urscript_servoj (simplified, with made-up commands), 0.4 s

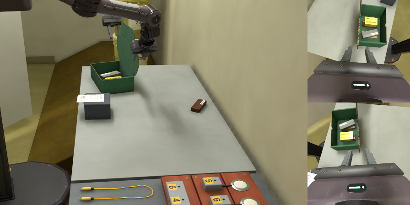R joints 66 38 -78 53 -68 26 12, 584 -191 201, 0 64 -77, 100 0 0, 40. L joints 56 32 -47 42 -84 5 -2, 584 203 199, 0 -64 -77, -100 0 1, 40. Torso joints 902. Base. Camera 17 -1798 776, 34 84 -43, 93 -36 3
right: servoj([1.1566, 0.6677, -1.3606, 0.9321, -1.1839, 0.4601, 0.2161])
right: rq_move(163)
left: servoj([0.9806, 0.5565, -0.8235, 0.7410, -1.4629, 0.0798, -0.0385])
left: rq_move(161)
set_torso([0.902])
set_base([0.000, 0.000, 0.0000])

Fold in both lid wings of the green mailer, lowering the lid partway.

right: servoj([1.1541, 0.6690, -1.3595, 0.9342, -1.1813, 0.4565, 0.2197])
left: servoj([0.9718, 0.5630, -0.8171, 0.7553, -1.4585, 0.0804, -0.0382])
set_base([0.000, 0.000, -0.0001])
